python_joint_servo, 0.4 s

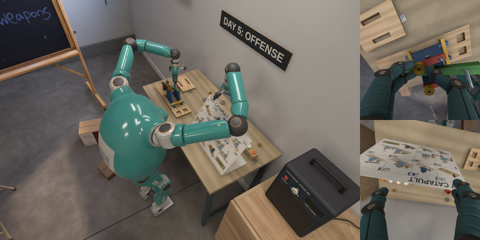R joints 110 73 -66 98 111 -105 -36, 453 -239 339, 0 0 -100, 0 100 0, 126, tips 0 -75 146, 12 74 147, -12 74 147. L joints 111 73 -97 100 -75 78 -80, 487 266 179, 0 2 -100, -59 -81 -2, 16, tips 0 17 145, 12 -18 146, -12 -14 146. Torso joints 463. Base. Camera -309 -760 1204, 42 51 -75, 77 -64 -1
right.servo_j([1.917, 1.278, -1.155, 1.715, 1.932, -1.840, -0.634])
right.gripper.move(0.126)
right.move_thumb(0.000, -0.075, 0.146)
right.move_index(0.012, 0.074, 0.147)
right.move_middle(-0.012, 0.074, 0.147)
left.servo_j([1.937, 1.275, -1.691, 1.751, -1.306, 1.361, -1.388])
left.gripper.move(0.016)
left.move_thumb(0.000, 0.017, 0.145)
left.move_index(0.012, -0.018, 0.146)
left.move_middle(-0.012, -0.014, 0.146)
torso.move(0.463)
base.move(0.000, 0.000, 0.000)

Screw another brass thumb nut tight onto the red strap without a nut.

left.servo_j([1.879, 1.303, -1.616, 1.765, -1.323, 1.364, -2.336])
left.gripper.move(0.001)
left.move_thumb(0.000, 0.009, 0.141)
left.move_index(0.012, -0.008, 0.143)
left.move_middle(-0.012, -0.009, 0.144)
